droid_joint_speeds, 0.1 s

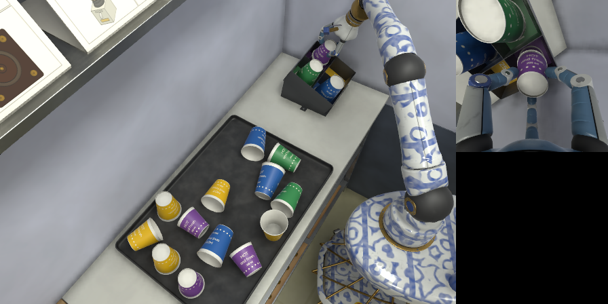R joints 64 46 -20 53 35 70 1, 317 -608 195, 36 -18 -92, 3 -98 20, 51, tips 0 -33 146, 29 16 146, -29 17 146. Torso joints 460. Base. Camera 439 492 1111, 16 -54 -83, -98 -17 -7

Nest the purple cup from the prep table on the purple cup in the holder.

[0.00, 0.20, 0.05, -0.03, 0.06, -0.17, 0.01, 0.74, 0.000, 0.000, 0.000, 0.000, 0.000, 0.000, 0.000, 0.000, 0.000, 0.000, 0.000, 0.000, 0.00]
